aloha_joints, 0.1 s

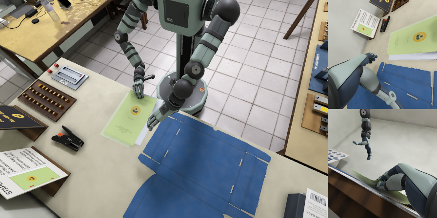R joints 40 32 84 89 -57 -1 -116, 532 -14 824, 68 63 -37, 45 5 89, 0, tips 11 33 106, 18 42 105, 4 43 106, -11 42 101. L joints 126 16 14 68 -2 -34 -43, 651 203 956, -7 5 -100, -82 57 8, 81, tips 13 31 89, 18 -110 90, 3 -111 91, -11 -111 88. Torso joints 684. Base. Camera 901 390 1606, -39 -28 -87, -48 87 -6
[2.197, 0.276, 0.242, 1.191, -0.030, -0.597, -0.746, 1.00, 0.013, 0.031, 0.089, 0.018, -0.110, 0.090, 0.003, -0.111, 0.091, -0.011, -0.111, 0.088, 0.697, 0.561, 1.472, 1.547, -0.990, -0.014, -2.025, 0.00, 0.011, 0.033, 0.106, 0.018, 0.042, 0.105, 0.004, 0.043, 0.106, -0.011, 0.042, 0.101, 0.684, 0.000, 0.000, 0.000]

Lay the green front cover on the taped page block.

[2.197, 0.276, 0.242, 1.192, -0.030, -0.597, -0.746, 1.00, 0.013, 0.031, 0.089, 0.018, -0.110, 0.090, 0.003, -0.111, 0.091, -0.011, -0.111, 0.088, 0.692, 0.558, 1.468, 1.547, -0.996, -0.015, -2.030, 0.00, 0.014, 0.050, 0.100, 0.016, 0.032, 0.102, 0.004, 0.038, 0.103, -0.011, 0.042, 0.101, 0.684, 0.000, 0.000, 0.000]
